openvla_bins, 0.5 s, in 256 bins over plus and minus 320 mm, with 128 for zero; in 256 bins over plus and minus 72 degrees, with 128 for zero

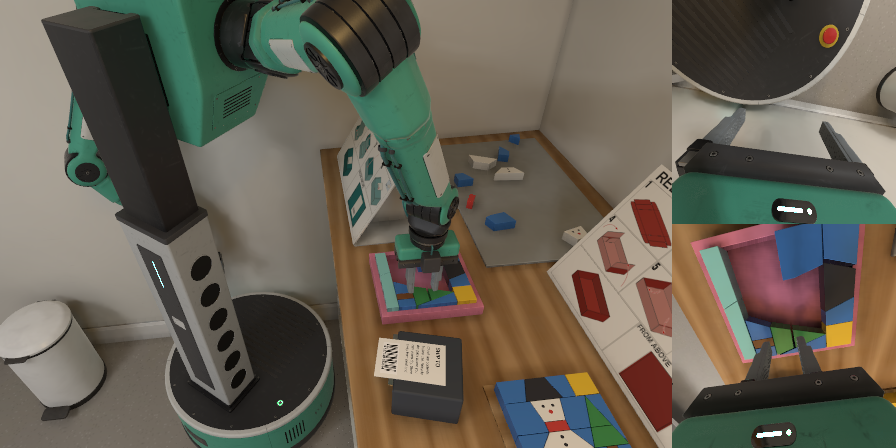R 173 121 896, 5 77 63, 100 -9 3, 37. L -466 174 1597, 5 78 63, -99 11 -6, 110. Base. Camera 1593, -5 -77 -63

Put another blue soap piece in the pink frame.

153 109 146 128 132 132 87 128 128 128 128 128 128 255 128 128 128
